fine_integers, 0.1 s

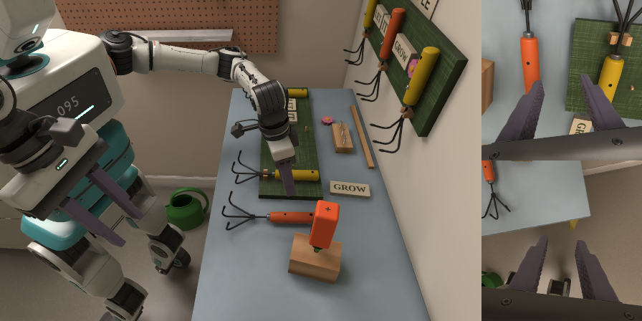R 376 -136 1134, 33 11 -94, 5 -99 -10, 40. L 548 210 944, 23 1 -97, -55 83 -12, 52. Base. Camera 676 -282 1545, -33 62 -71, 90 43 -5
37604,-13636,113438,-29966,-451,-5067,3979,54799,20963,94402,-8535,27877,-843,5226,0,0,0

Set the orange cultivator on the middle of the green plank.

37609,-13645,113433,-29954,-453,-5054,3979,55858,17040,93392,-6812,28504,104,5226,-1,-1,-4
